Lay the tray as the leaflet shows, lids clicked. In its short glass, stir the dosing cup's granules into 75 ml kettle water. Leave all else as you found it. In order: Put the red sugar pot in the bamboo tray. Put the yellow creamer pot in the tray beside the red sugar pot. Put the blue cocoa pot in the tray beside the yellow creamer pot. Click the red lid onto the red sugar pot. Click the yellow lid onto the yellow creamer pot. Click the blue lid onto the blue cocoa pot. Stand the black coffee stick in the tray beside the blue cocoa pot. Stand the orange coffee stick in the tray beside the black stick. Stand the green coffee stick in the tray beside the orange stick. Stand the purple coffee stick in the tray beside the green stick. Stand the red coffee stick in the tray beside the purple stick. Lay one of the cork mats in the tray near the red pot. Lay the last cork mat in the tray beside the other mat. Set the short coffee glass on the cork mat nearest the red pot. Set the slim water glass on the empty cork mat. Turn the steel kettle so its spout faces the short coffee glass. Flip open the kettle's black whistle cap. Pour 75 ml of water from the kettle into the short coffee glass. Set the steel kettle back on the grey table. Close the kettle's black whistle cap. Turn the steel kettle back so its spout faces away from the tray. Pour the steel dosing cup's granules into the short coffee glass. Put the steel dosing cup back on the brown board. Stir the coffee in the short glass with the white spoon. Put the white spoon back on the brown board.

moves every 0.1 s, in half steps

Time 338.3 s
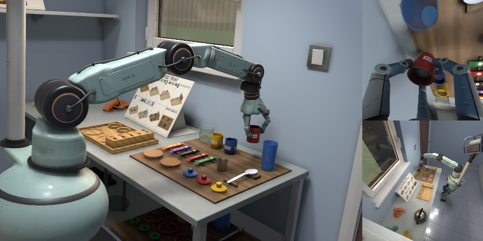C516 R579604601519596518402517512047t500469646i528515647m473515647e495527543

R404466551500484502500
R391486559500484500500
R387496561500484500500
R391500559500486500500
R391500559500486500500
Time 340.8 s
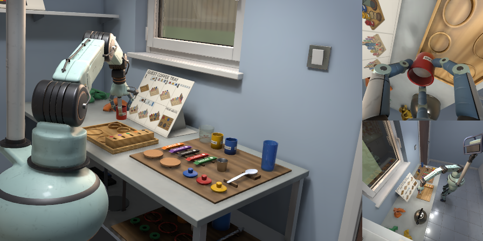C516 R430611683503597525418517445047t500469646i528515647m472515647e426530582

R462512522
R494500505
hold
hold
R498522500498500502500
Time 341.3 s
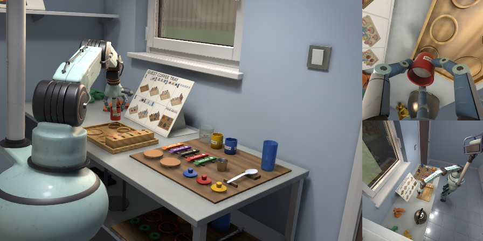C516 R425612685502597526420517443047t500469646i528515647m473515647e424535584

R498542498496500502500
R498540498496500502500
R500526500
R500522500
R500518500i487495496
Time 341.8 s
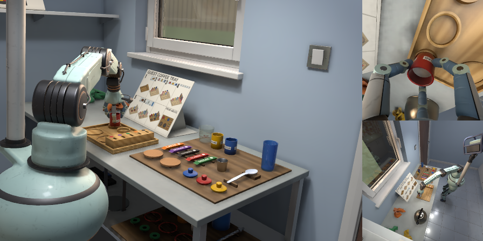C516 R425621685500597524419514443047t500469646i528515647m472515647e424541585

R500512498
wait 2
R500500500t500506498i490496497m509496497
Rt500502499i497499499m503499499
Rt500499500i501500500m499500500
Rt500497500i503501500m498501500
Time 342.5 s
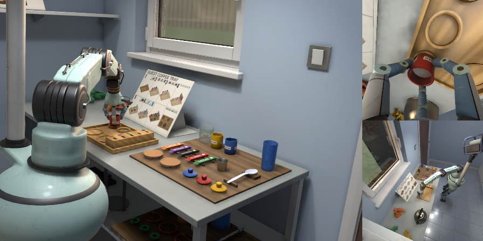C516 R425623685500597524419514443049t500469646i528516647m471516647e424542586

Rt500495500i504502500m496502500
Rt500487500i510506500m490506500
Rt500490500i508505500m492505500
hold
hold
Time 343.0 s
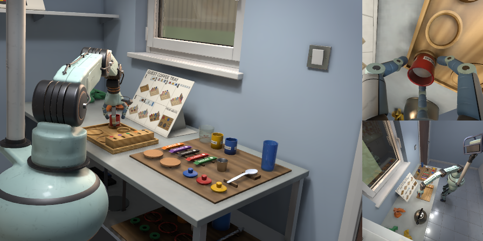C516 R425623685500597524419514443071t500456646i538522647m462521647e424542586

hold
R500496500
R500474500
R502448500
R514438495500506500500
R531442487500514500500
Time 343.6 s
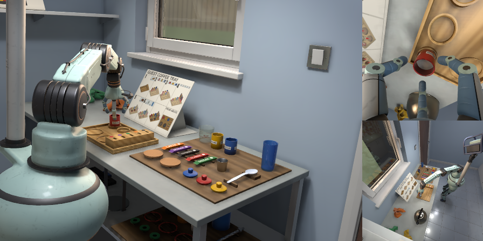C516 R425615685500597524419514443072t500456646i538522647m462522647e424536584

R564448474500528502500
R591460461500542504500
R602466456499546506500
R606468456498548504500
R604472456500548504500
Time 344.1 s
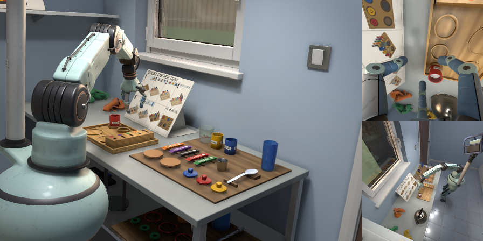C516 R450603675506597523403511477072t500456646i538522647m462522647e435519577

R604476454500548504500
R606482454500548504500
R606486456500548504500
R608490455500548504500
R610496453502548502500
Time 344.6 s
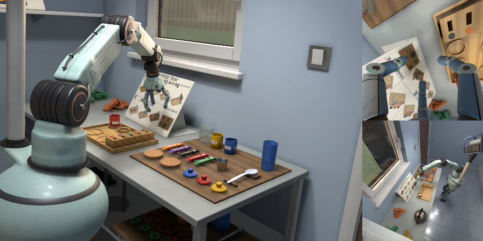C516 R479598662511597521403506523072t500456646i538522647m462522647e447511570

R612500453502550502500
R610502453502550502500
R608506453502548502500
R608508453504548502500
R606512456504546502500
